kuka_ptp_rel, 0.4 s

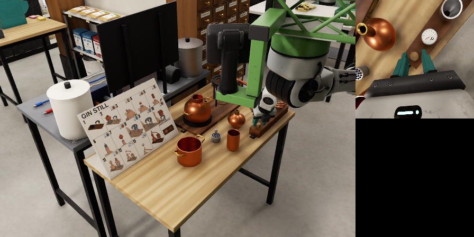R joints 124 77 -116 107 -133 54 55, 507 -423 68, 24 -35 -91, -82 -57 0, 35. Torso joints 439. Base. Camera 215 800 921, 43 -71 -56, -87 -50 -4

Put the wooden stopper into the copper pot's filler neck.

PTP_REL {A1 -0.47, A2 -0.65, A3 -0.27, A4 -1.31, A5 -0.28, A6 -0.61, A7 -0.34}
